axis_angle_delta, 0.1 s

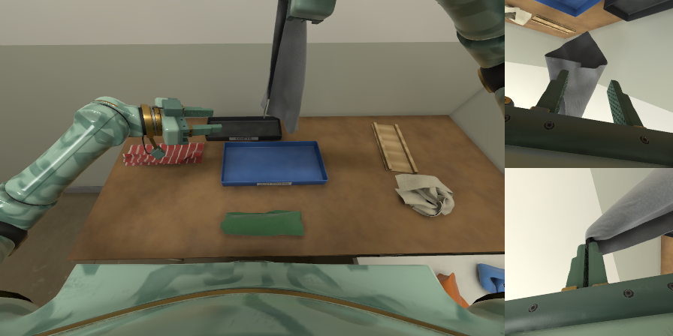R 528 -68 469, 88 7 -46, -47 8 -88, 3. L 475 104 243, 43 -83 -36, 89 45 3, 53. Base. Head 0 58. Camera 140 0 546, 53 0 -85, 0 -100 0

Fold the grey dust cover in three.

right position: 0.9 0.1 0.0; rotation: 0.00 -0.16 -0.99 3.0; gripper: 0.3
left position: 0.2 -1.7 0.4; rotation: -0.29 -0.21 0.93 7.0; gripper: 5.0
base: 0.0 0.0 0.0
head: 0.1 0.0
